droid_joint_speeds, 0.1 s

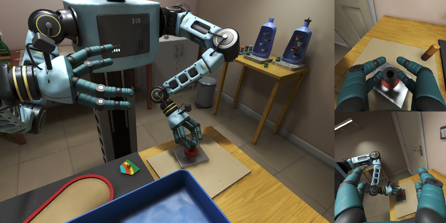R joints 19 27 15 113 113 -90 68, 430 -173 1221, 12 99 -7, 92 -13 -37, 112, tips 19 -66 131, 19 66 131, -19 66 131, -19 -66 131. L joints 85 15 -134 120 21 -97 -128, 422 107 897, 78 21 -59, 26 -97 0, 21, tips 19 21 130, 19 -17 129, -19 -23 131, -19 23 131. Torso joints 765. Base. Camera 785 -304 1381, -66 50 -55, 58 81 5

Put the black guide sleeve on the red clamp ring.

[0.00, 0.00, 0.00, 0.00, 0.00, 0.00, 0.00, 0.00, 0.000, 0.000, 0.000, 0.000, 0.000, 0.000, 0.000, 0.000, 0.000, 0.000, 0.000, 0.000, 0.00, 0.00, 0.00, 0.00, 0.00, 0.00, 0.00, 0.65, 0.000, 0.000, 0.000, 0.000, 0.000, 0.000, 0.000, 0.000, 0.000, 0.000, 0.014, 0.004, 0.000, 0.000, 0.000, 0.00]
